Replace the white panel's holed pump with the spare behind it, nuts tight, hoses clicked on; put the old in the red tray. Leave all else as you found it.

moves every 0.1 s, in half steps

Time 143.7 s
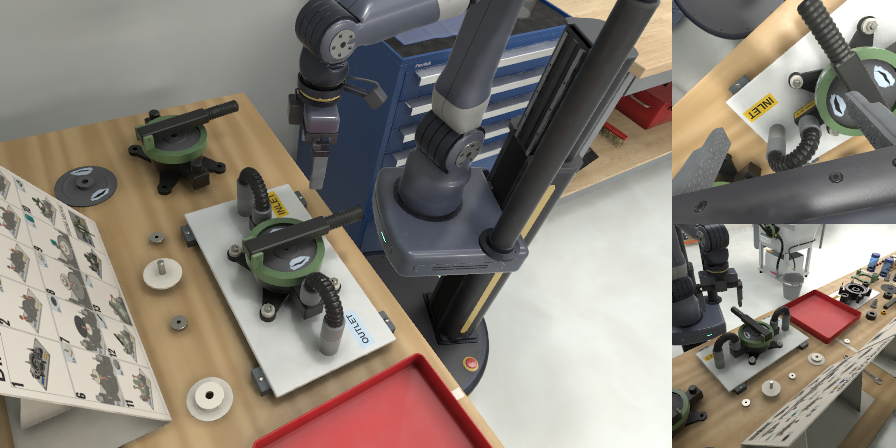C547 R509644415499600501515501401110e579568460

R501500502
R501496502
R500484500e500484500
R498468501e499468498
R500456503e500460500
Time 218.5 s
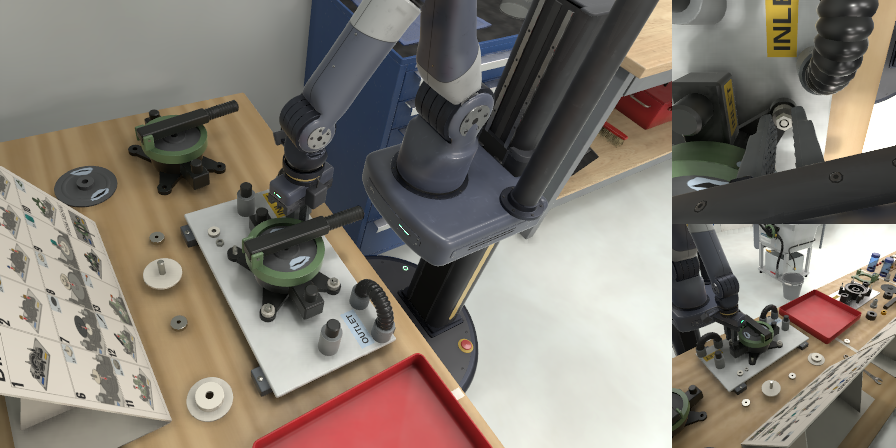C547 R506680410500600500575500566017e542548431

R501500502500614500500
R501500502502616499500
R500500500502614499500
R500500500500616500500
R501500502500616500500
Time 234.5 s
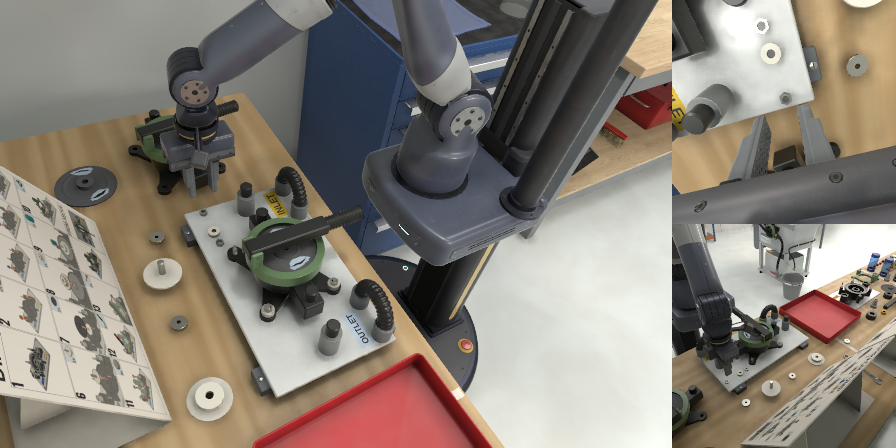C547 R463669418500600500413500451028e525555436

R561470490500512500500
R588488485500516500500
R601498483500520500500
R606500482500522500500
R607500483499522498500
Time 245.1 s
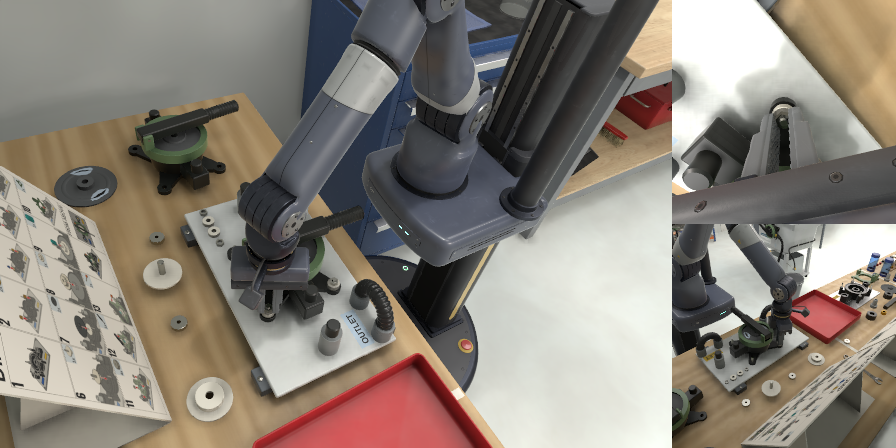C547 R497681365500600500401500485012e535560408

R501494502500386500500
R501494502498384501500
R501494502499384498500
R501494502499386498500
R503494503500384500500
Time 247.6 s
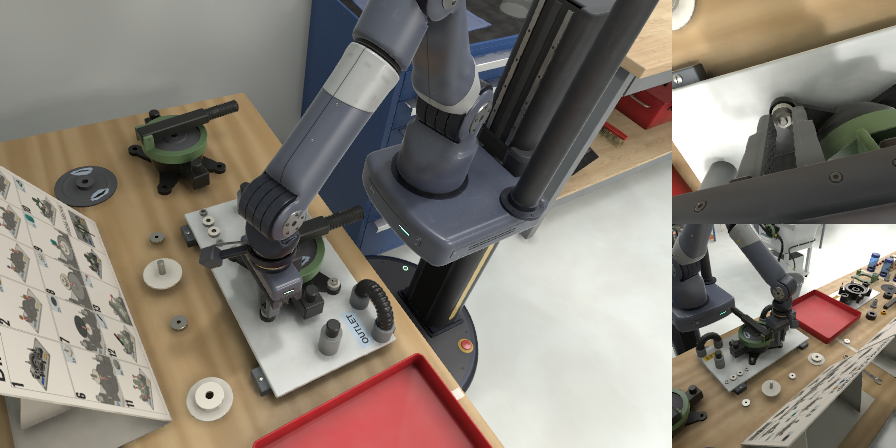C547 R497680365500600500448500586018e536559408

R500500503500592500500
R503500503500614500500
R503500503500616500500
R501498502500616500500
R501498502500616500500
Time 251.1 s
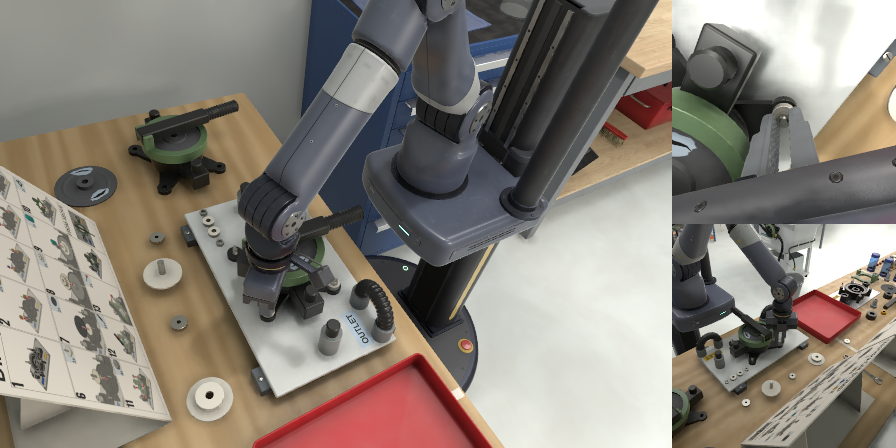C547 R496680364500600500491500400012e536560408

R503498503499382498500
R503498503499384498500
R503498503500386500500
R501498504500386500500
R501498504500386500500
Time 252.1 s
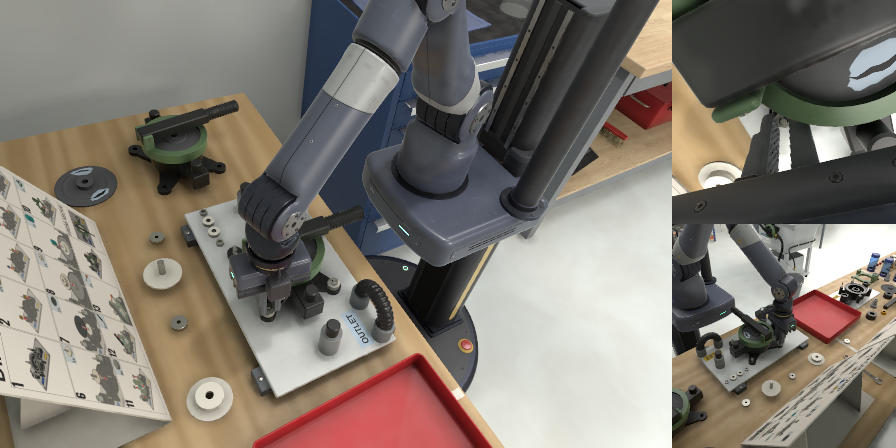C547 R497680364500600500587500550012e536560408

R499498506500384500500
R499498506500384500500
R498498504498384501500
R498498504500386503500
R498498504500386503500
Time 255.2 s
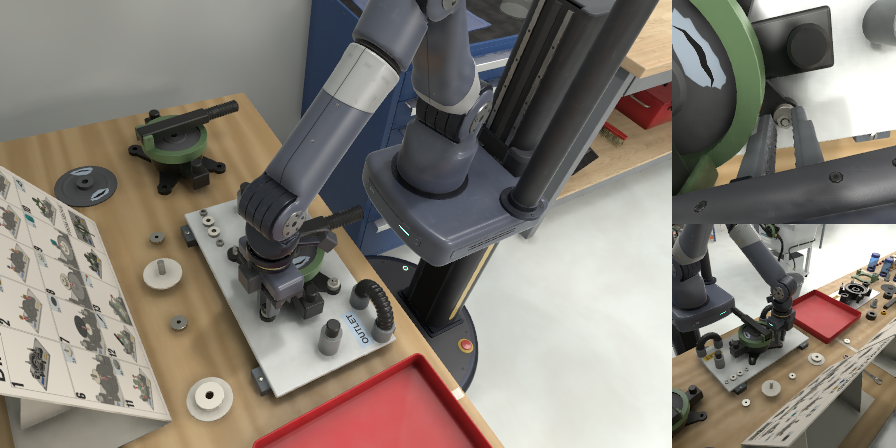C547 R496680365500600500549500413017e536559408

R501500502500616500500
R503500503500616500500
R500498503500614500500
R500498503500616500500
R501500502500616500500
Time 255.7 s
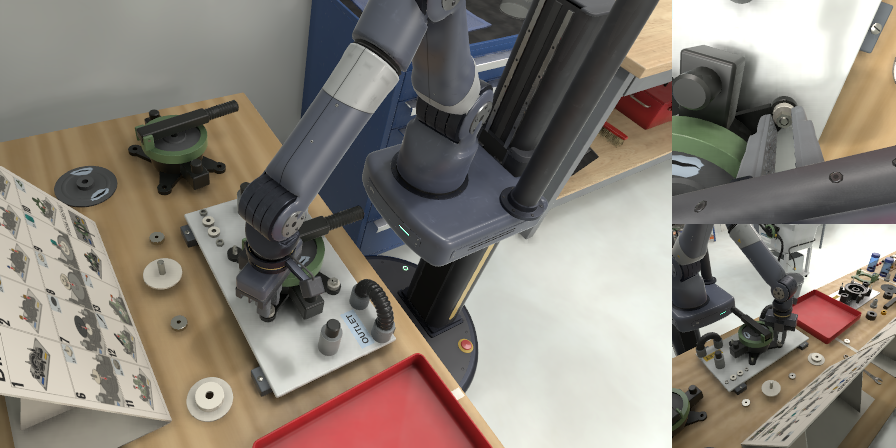C547 R496680365500600500445500416017e536560408

R501500502500616500500
R501498502500614500500
R500498503500606500491
R500498503500568500500
hold
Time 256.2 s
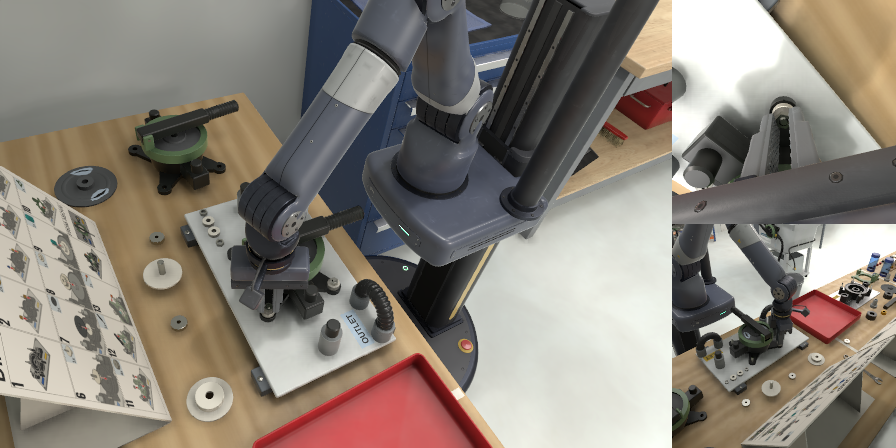C547 R497680365500600500400500495013e535560408

hold
R501498502498492501500
R501498502498452501496
R501498502500408500500
R501498502500388500500
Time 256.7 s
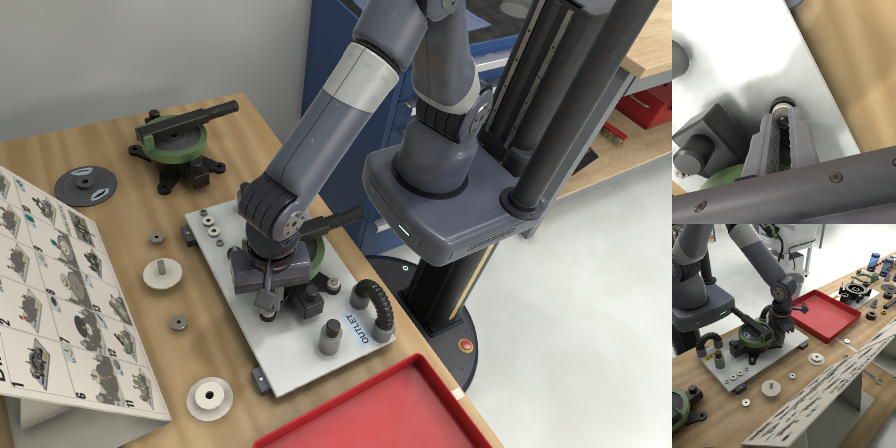C547 R496680365500600500408500461012e536560408

R501498502500386500500
R501498502500386500500
R501498502499386498500
R501498502499384498500
R503498503500386500500
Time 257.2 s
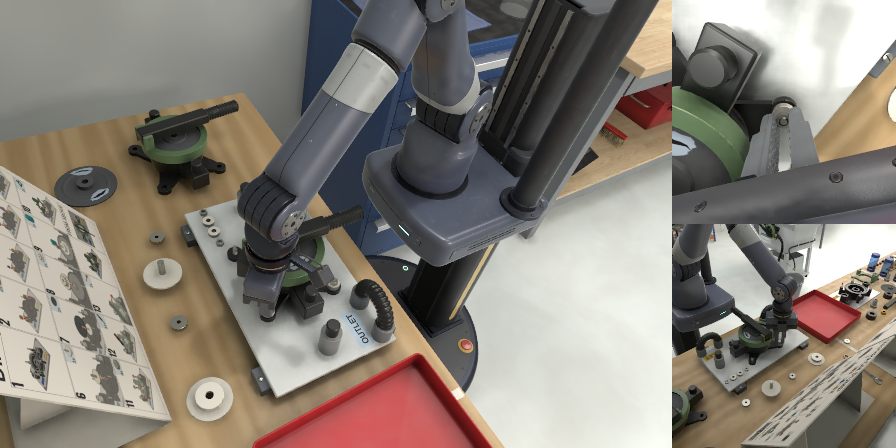C547 R496680364500600500492500400012e535560408

R503498503500386500500
R503498503500384500500
R501498504500386500500
R501498504500384500500
R501498504500384500500
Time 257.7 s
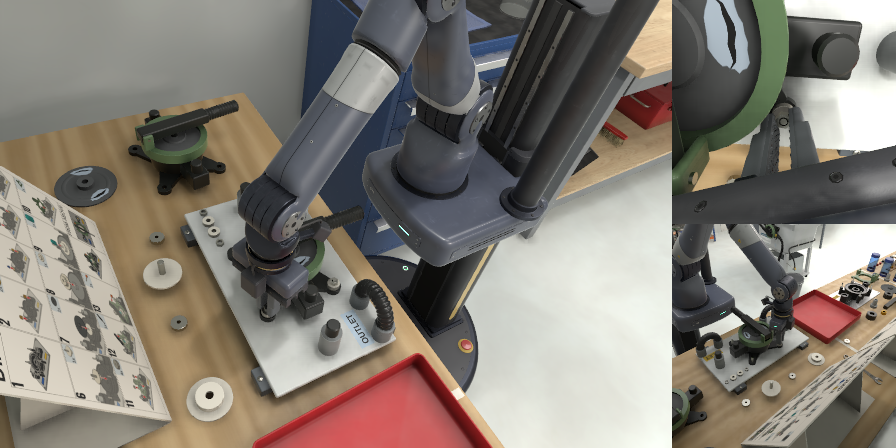C547 R496680364500600500584500446012e536560408

R501498504500384500500
R501498504500386500500
R501498504500386500500
R499498506500386500500
R499498506500384500500
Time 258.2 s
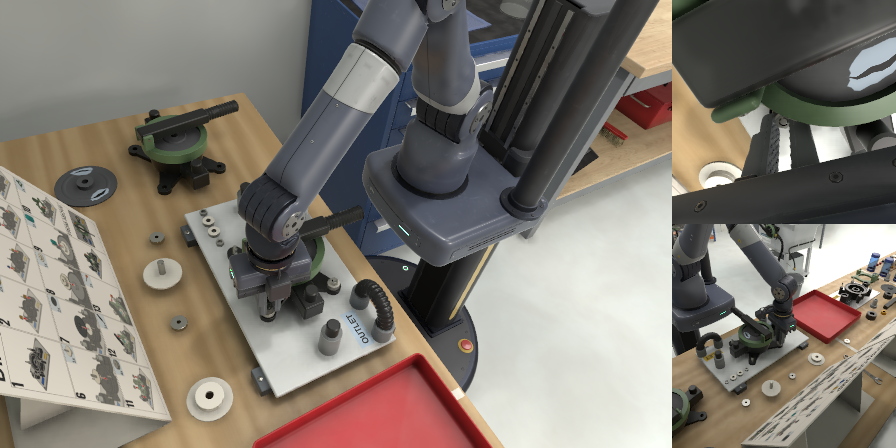C547 R497680364500600500587500550012e536560408

R499498506498384501500
R498498504498384501500
R498498504500384500500
R498498504501384502500
R498498504498386501500
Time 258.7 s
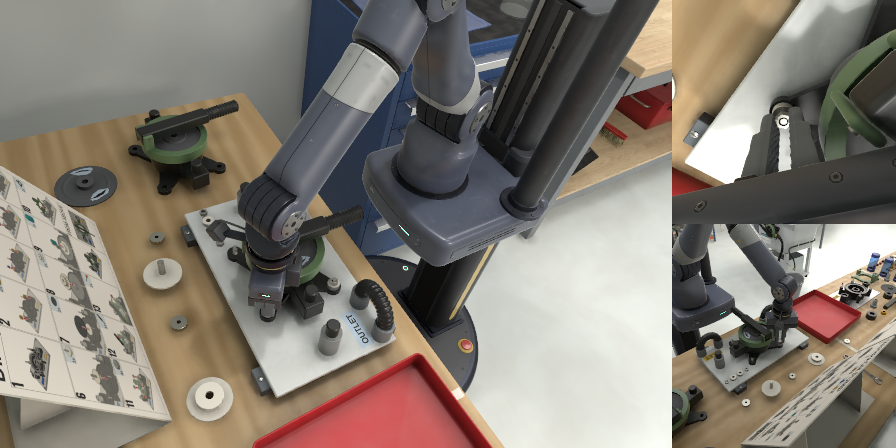C547 R497680364500600500495500600012e536560408

R498498504498394501510
R498498504498434501505
R500498503500476500500
hold
R500500500500508500500
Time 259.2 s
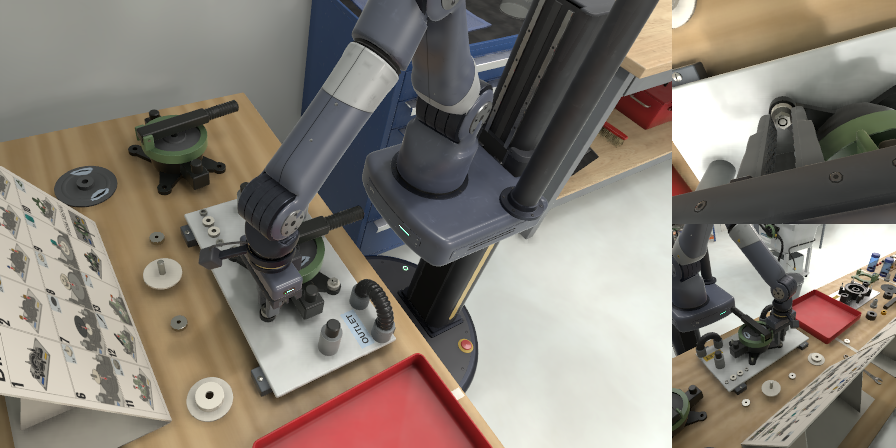C547 R497680365500600500446500584017e535559408

R500500503500550500500
R500498503500592500500
R501498502501612502500
R503498503501614502500
R501498502500616500500
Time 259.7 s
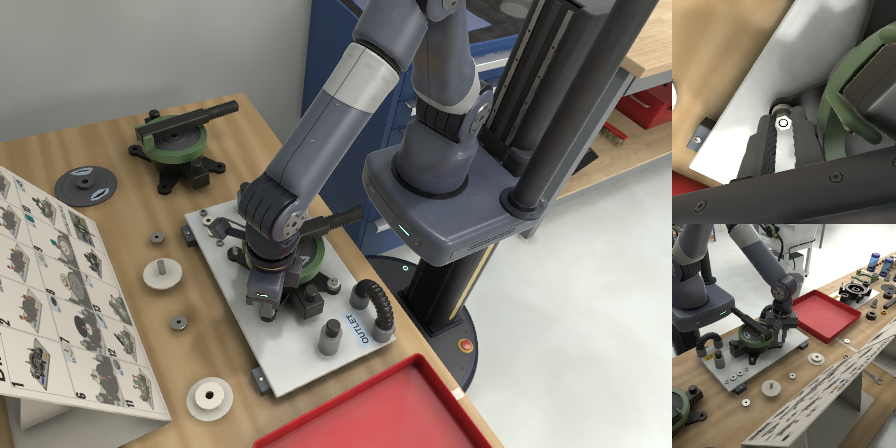C547 R497680365500600500522500598017e536559408

R500500503500616500500
R500500503500614500500
R501498502500616500500
R500498500500616500500
R501498502500616500500
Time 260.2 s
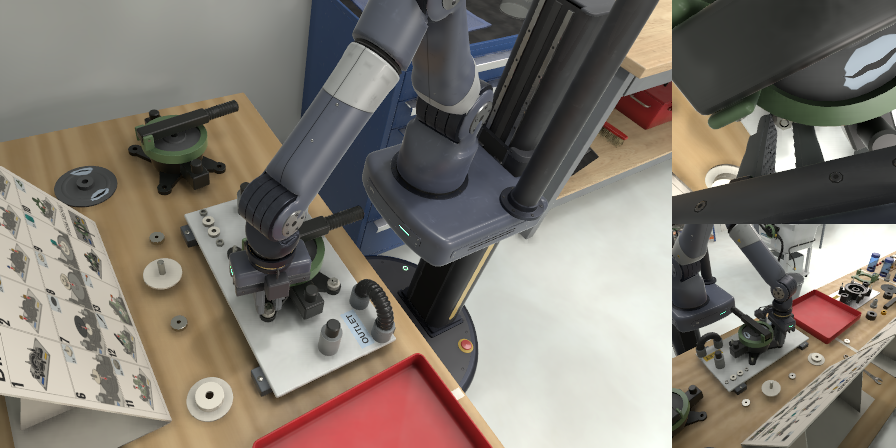C547 R496680365500600500597500525017e536559408

R501500502500614500500
R500498503500616500500
R500498503500616500500
R501498502500616500500
R501500502500614500500
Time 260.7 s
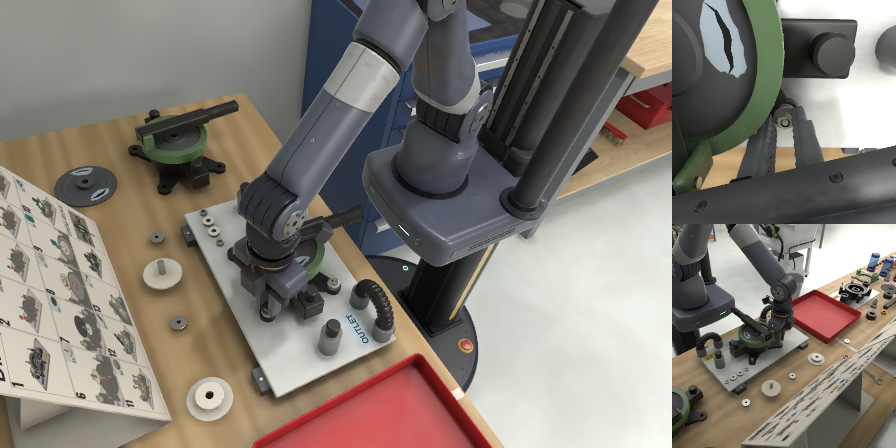C547 R497680365500600500567500425017e536559408

R501500502499614498500
R500498503499616498500
R501498504502614499500
R501498502500616500500
R501500502500616500500
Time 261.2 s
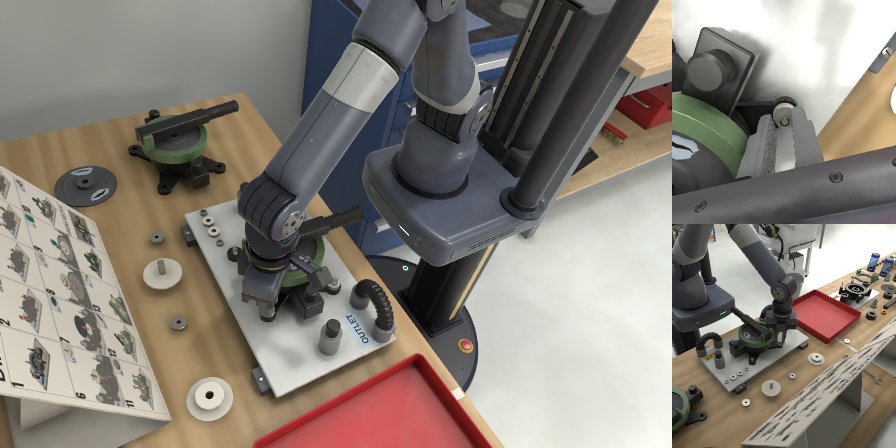C547 R497680365500600500476500403017e536559408

R501500502500616500500
R500500503502614499500
R500498503500614500500
R501498502500608500491
R501498502500568500500
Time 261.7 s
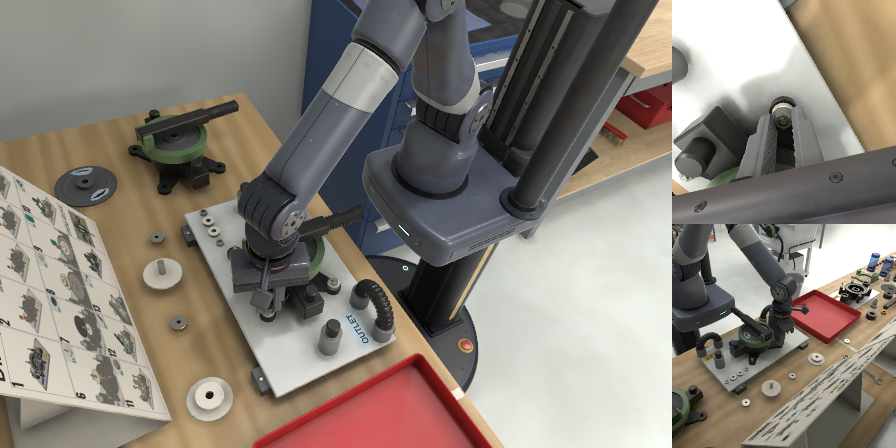C547 R497680365500600500401500485016e535560408

hold
R500498503500504500500
hold
R500498503500500500496
hold
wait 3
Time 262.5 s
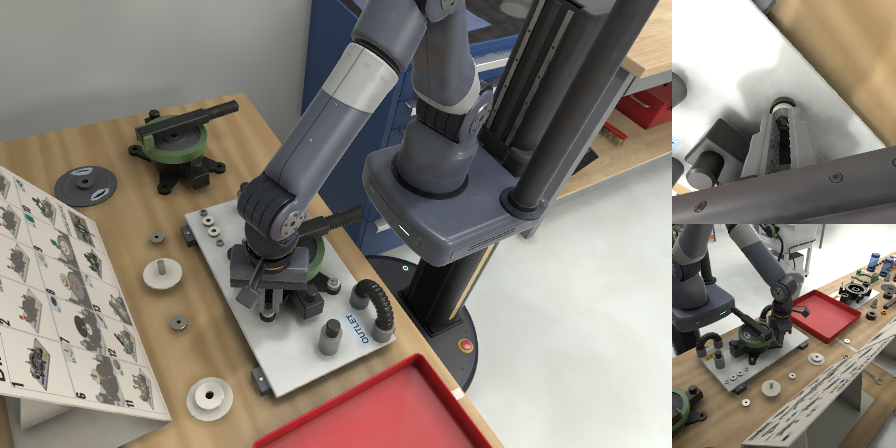C547 R497680365501600500400501496012e535560408

R500498503500450503500
R500498503498402501500
R500498503500388500500
R501498502500386500500
R501498502500384500500
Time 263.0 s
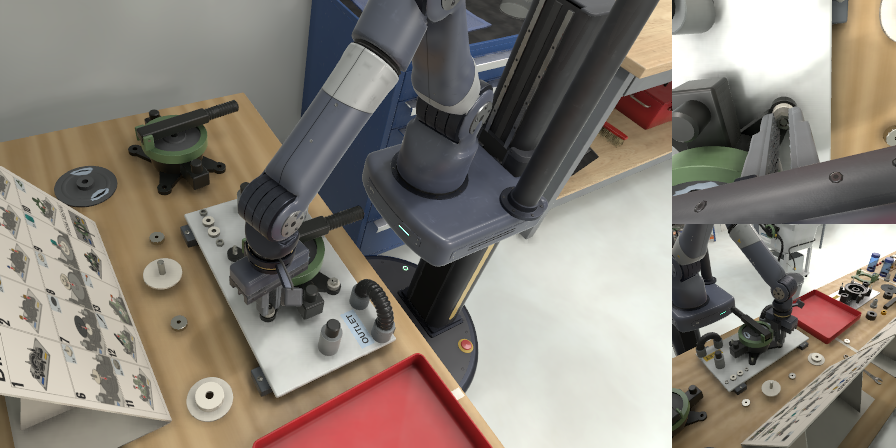C547 R496680365500600500425500434012e535560408

R501498502498384501500
R500498503498384501500
R501498504500384500500
R501498504500384500500
R501498504500384500500
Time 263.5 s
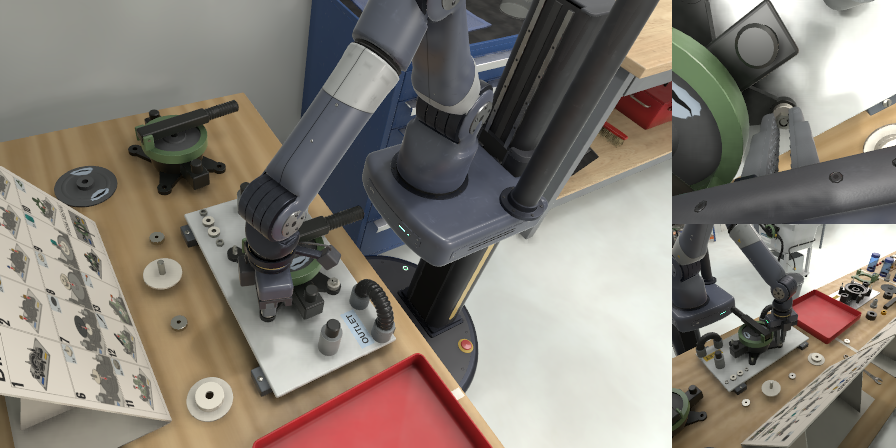C547 R496680364500600500534500406012e536559408

R501498504500386500500
R501498504500382500500
R501498504500384500500
R501498504500386500500
R501498504500384500500
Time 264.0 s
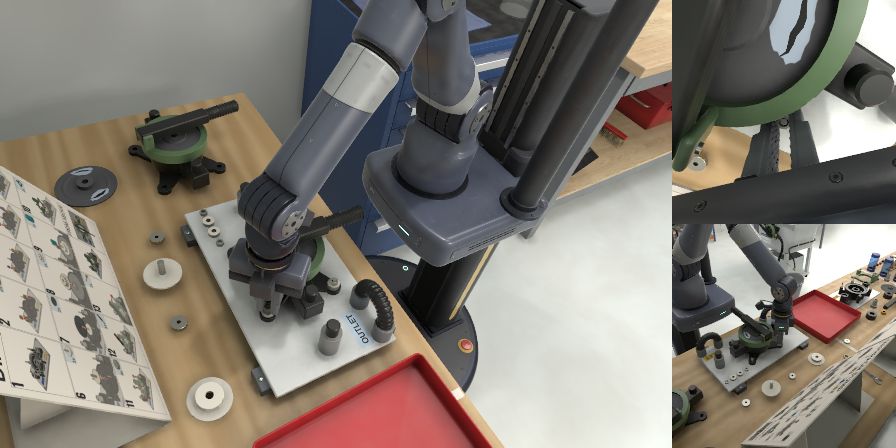C547 R497680364500600500599500487012e536560408

R501498504500384500500
R501498504498386501500
R501498504498384501500
R499498506501384502500
R498498504501386502500
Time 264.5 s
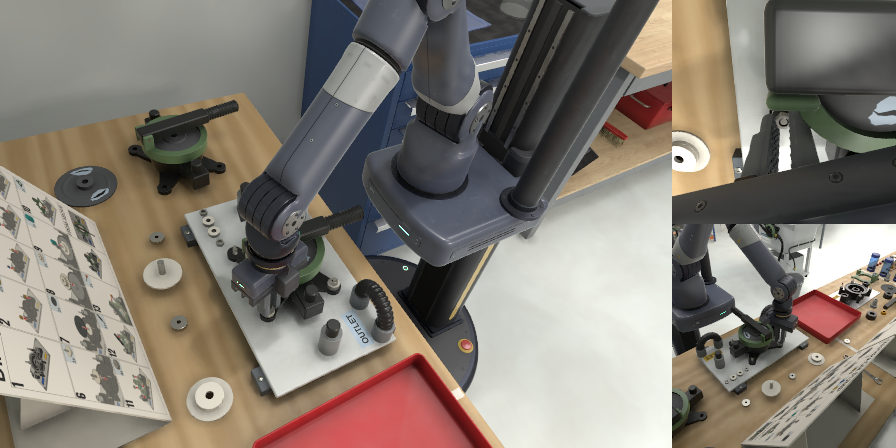C547 R497680364500600500558500582012e536559408

R498498504500384500500
R498498504498384501500
R500498503498384501500
R500498503498394501510
R500498503500434500505
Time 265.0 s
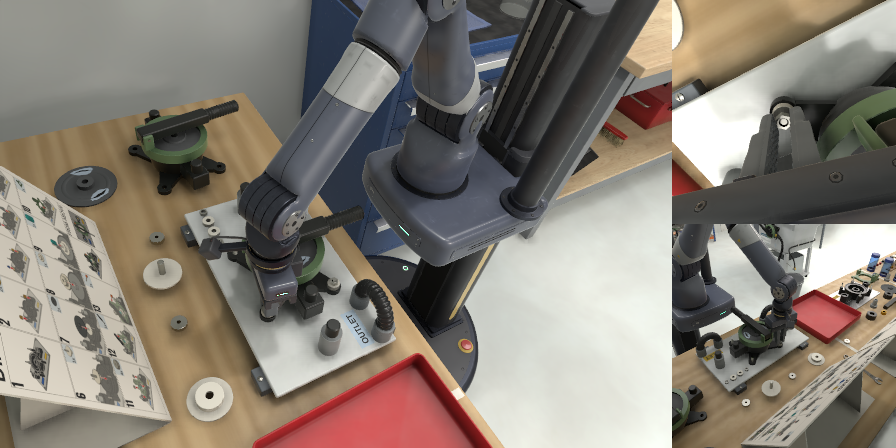C547 R497680364500600500464500593014e536559408

R500498503500484500500
R500500503500546500500
R500500503500592500500
R501498502500612500500
R503498503500616500500
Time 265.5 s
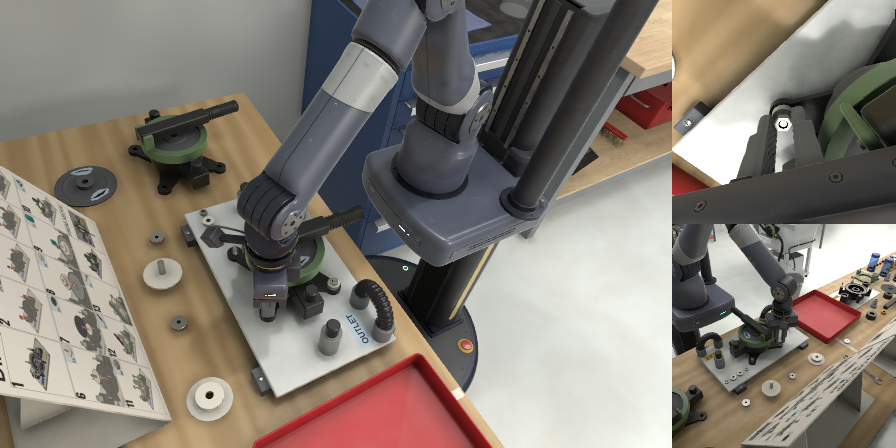C547 R496680365500600500500500600017e535559408

R501498502500618500500
R501500502500616500500
R501500502502614499500
R503498503502616499500
R498498501500616500500
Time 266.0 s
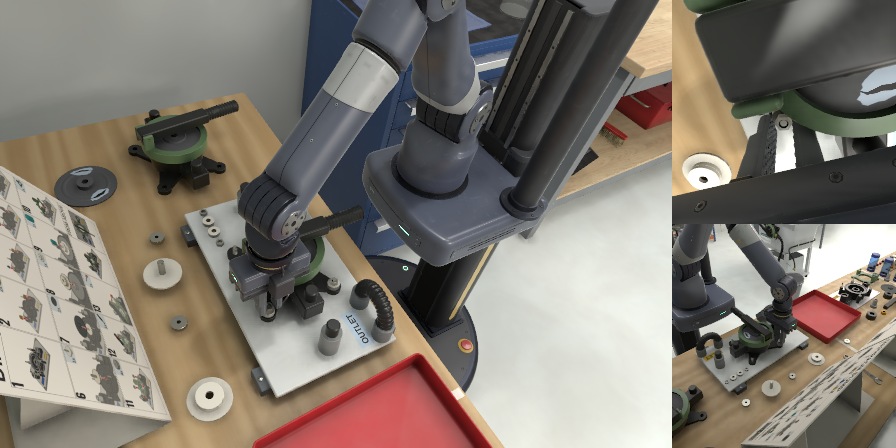C547 R497680365500600500584500555017e536559408

R500498503500614500500
R501498502500616500500
R501498502500614500500
R501500502500616500500
R500500503502616499500
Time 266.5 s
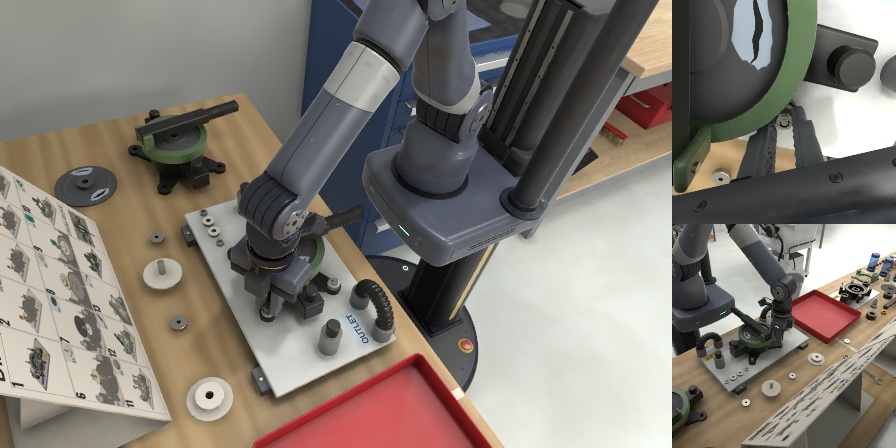C547 R497680365500600500581500442017e536559408

R500498503502616499500
R501498502500614500500
R501498502500614500500
R503500503500614500500
R500498503500614500500
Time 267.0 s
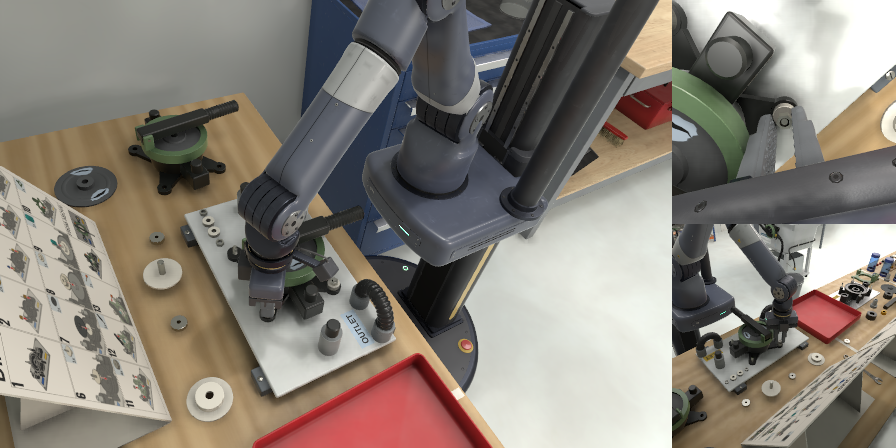C547 R497680365500600500486500401017e536559408

R501498502500616500500
R500498500500616500500
R503500503500616500500
R500498503500614500500
R500498503500608500491
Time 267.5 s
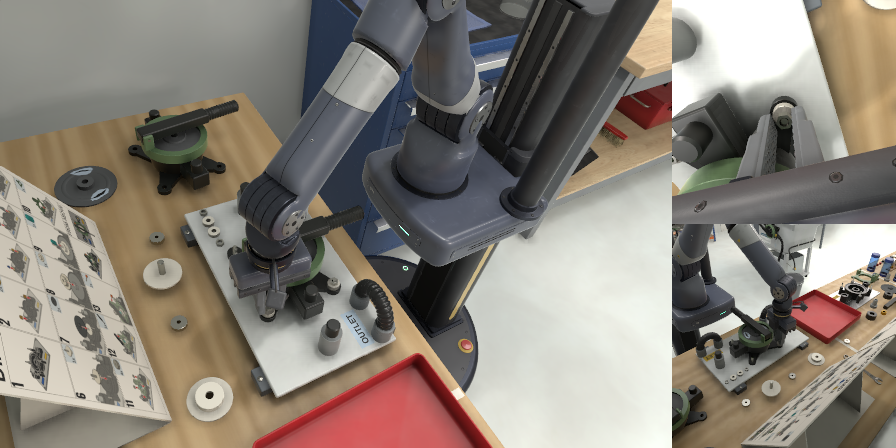C547 R497680365500600500406500467017e536559408

R501498502500568500500
hold
hold
R500498503500492500500
R500498503500454500495
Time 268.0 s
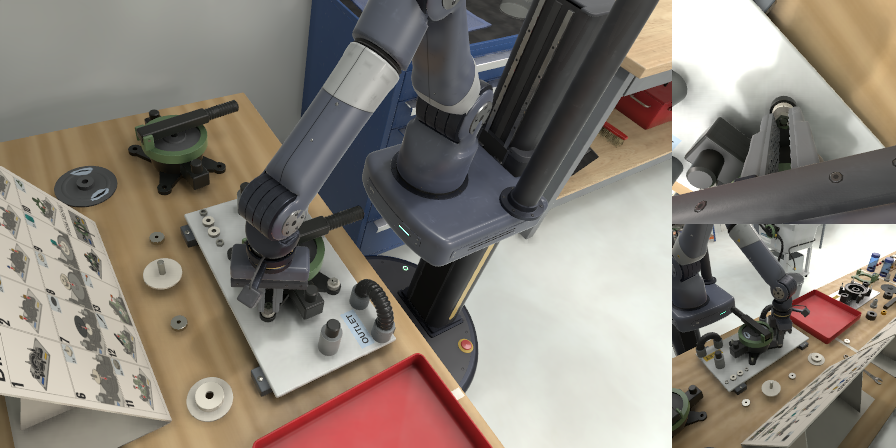C547 R497680365500600500400500494012e536559408

R501498502500412500504
R501498502500392500500
R501498502498388501500
R501498502498390501500
R501498502500390500500
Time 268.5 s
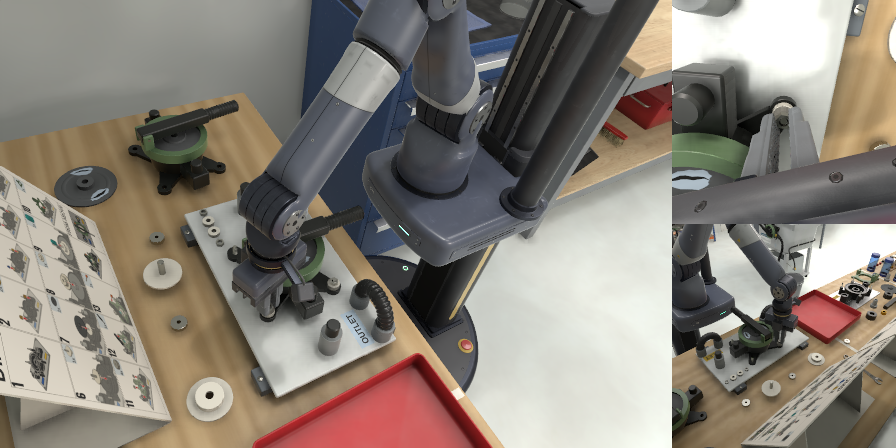C547 R496680365499600500447500415012e536559408

R501498502500390500500
R503498503499388498500
R503498503500390500500
R501498504500388500500
R501498504500390500500
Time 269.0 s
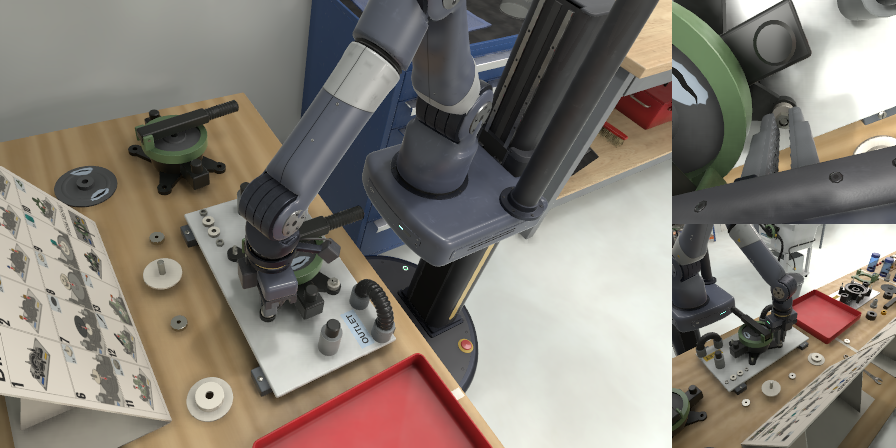C547 R496680364500600500547500412012e536559408

R501498504500390500500
R501498504500390500500
R501498504500388500500
R501498504501390502500
R501498504501390502500
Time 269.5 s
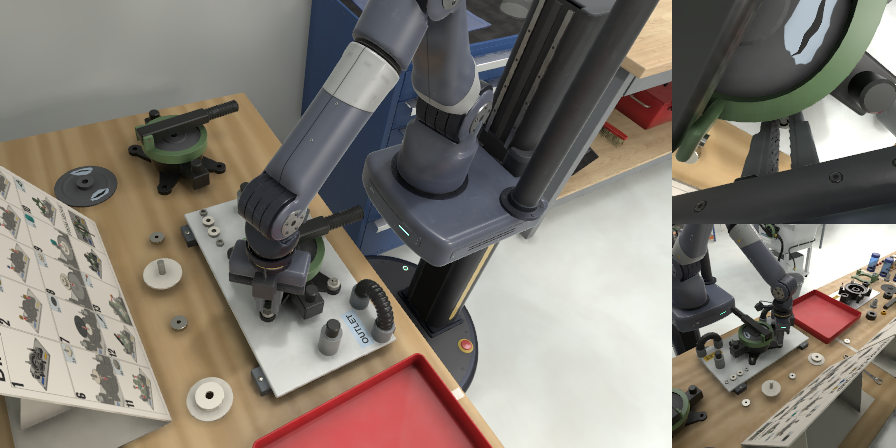C547 R497680364500600500599500486012e536559408

R501498504500390500500
R499498506500388500500
R499496506500390500500
R499496506500390500500
R498496504498388501500
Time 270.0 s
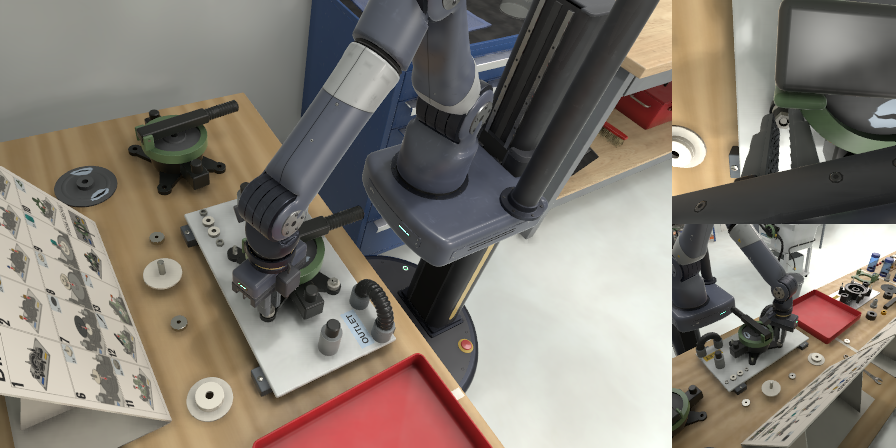C547 R497680364500600500553500585012e536559408

R498496504498388501500
R500498503498390501500
R500498503500396500500
R500498503500436500500
hold
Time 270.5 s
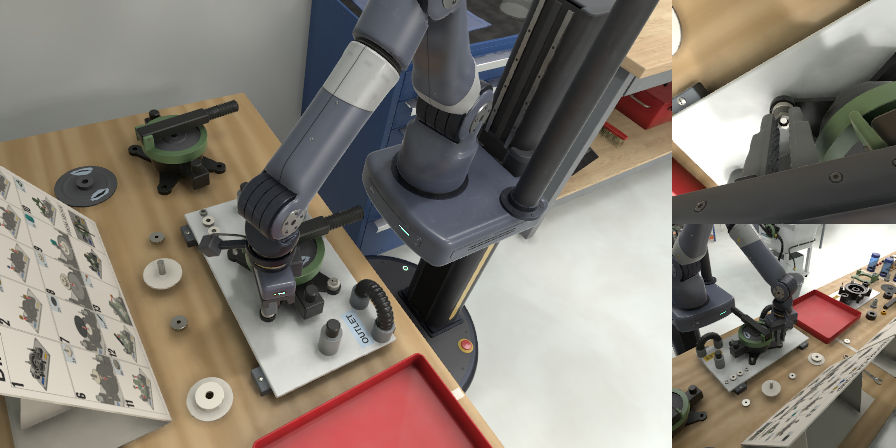C547 R497679365501600500466500594012e536559408

hold
hold
R500486503
R498476501500506500500
R502480496500528500500
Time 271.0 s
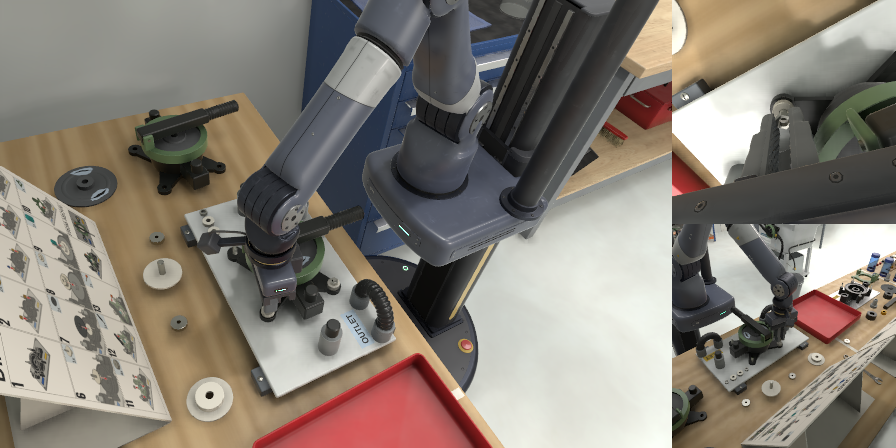C547 R496677365500600500467500594012e537558410

R502490490500552500500
R503496485501572502500
R503498482500586500500
R504498479500594500500
R503500482500594500500
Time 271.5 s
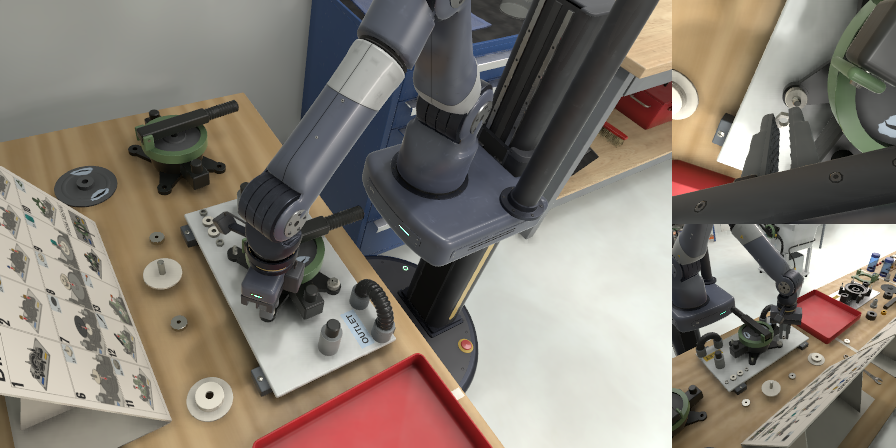C547 R497676360500600500535500593012e537559408

R503500482500590500500
R503502482500586500500
R503516487500562500500
R502532493500538500500
R502536499499518498500
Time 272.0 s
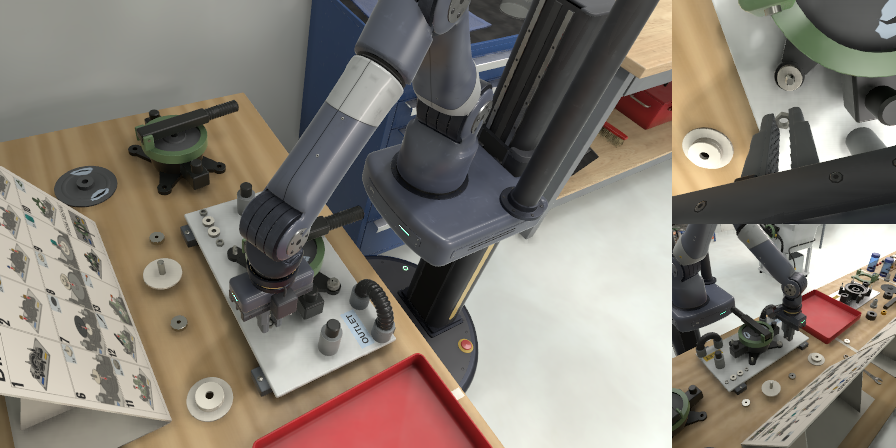C547 R498679356500600500584500555012e536562404

R500532500
R500524503
R500512503
R501504504
R500502503501502502516
